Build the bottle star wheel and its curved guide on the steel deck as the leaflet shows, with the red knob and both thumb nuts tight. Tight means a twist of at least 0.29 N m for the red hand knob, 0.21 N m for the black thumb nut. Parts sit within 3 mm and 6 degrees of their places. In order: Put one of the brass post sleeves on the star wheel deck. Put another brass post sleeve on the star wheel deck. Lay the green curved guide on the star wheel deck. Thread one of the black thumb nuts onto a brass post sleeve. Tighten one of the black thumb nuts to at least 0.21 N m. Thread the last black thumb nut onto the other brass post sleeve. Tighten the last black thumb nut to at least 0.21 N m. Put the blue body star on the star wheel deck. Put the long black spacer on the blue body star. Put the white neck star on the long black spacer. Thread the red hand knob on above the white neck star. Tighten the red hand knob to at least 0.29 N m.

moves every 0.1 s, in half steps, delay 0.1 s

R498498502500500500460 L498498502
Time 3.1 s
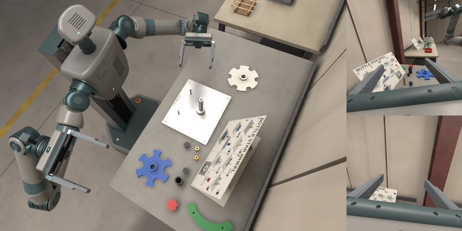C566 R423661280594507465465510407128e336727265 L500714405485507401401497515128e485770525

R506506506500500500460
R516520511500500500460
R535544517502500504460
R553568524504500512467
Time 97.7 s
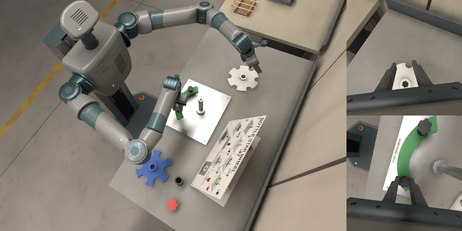C566 R472783383500600500594500466031e433725309 L590774438549587504509499400049e515730508

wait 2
R498498500502506500500
R498498500502542500500
R498498500502586500500
R498498500502618500500
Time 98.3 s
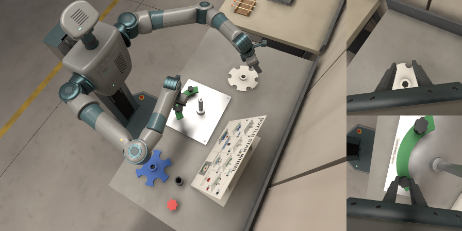C566 R472783383500600500586500449031e433726309 L590773438549587504509499400049e515730508

R498498500502632500500
R496498500502636500500
R496498500502636500500
R496498500502638500500
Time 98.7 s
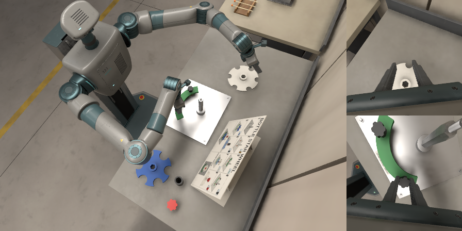C566 R472783383500600500527500404031e433727309 L590774438549587504509499400049e515730508

R496498502502638500500
R496498502502638500500
R496498502502638500500
R496498502502638500500e498486496
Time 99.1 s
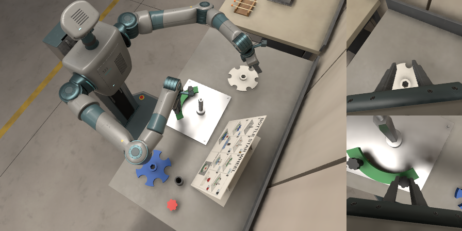C566 R472783383500600500451500413031e433728309 L590774438549587504509499400049e515730508

R496498502502638500500e500472498
R496498502502638500500
R498498502502632500500
R498498502502602500500
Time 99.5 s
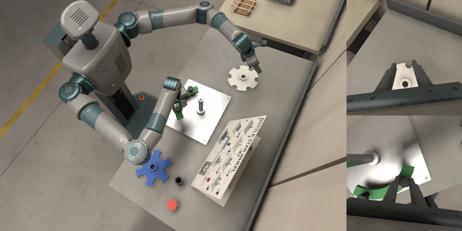C566 R472783383500600500404500472031e433725308 L590773438549587504509499400049e515730508

R498498502500566500512
R498498502500534498500
hold
hold
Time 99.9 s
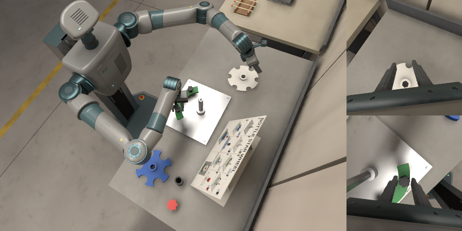C566 R472783383500600500400500501043e433725309 L590774438549587504509499400049e515730508

R496500498500494500500
R496500500500456500500
R498498500500414500500
R498498500500382500500
